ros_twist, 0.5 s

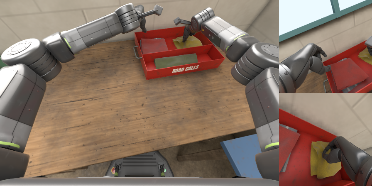R 779 -277 849, 12 -2 -99, 98 -16 13, 0, tips 16 42 123, 17 55 124, 7 45 63, -10 43 56, -22 42 51. L 712 -25 974, 44 -31 -84, -90 -9 -43, 21, tips 15 -21 125, 16 -72 125, 6 -43 74, -10 -40 66, -22 -39 60. Base. Head 0 52. Camera 124 -1 1291, 52 0 -85, 0 -100 0

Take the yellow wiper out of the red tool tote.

right_twist: {linear: {x: -0.020, y: -0.012, z: 0.090}, angular: {x: -0.02, y: -0.21, z: 0.00}}
right_gripper: {position: 0.000}
right_thumb: {thumb_x: 0.000, thumb_y: 0.000, thumb_z: 0.000}
right_index: {index_x: 0.000, index_y: 0.000, index_z: 0.000}
right_middle: {middle_x: 0.000, middle_y: 0.000, middle_z: 0.000}
right_ring: {ring_x: 0.000, ring_y: 0.000, ring_z: 0.000}
right_little: {little_x: 0.000, little_y: 0.000, little_z: 0.000}
left_twist: {linear: {x: 0.000, y: 0.000, z: 0.000}, angular: {x: 0.00, y: -0.02, z: 0.00}}
left_gripper: {position: 0.021}
left_thumb: {thumb_x: 0.000, thumb_y: 0.000, thumb_z: 0.000}
left_index: {index_x: 0.000, index_y: 0.000, index_z: 0.000}
left_middle: {middle_x: 0.000, middle_y: 0.000, middle_z: 0.000}
left_ring: {ring_x: 0.000, ring_y: 0.000, ring_z: 0.000}
left_little: {little_x: 0.000, little_y: 0.000, little_z: 0.000}
cmd_vel: {linear: {x: 0.000, y: 0.000}, angular: {z: 0.000}}
head: {pan: 0.00, tilt: 0.00}
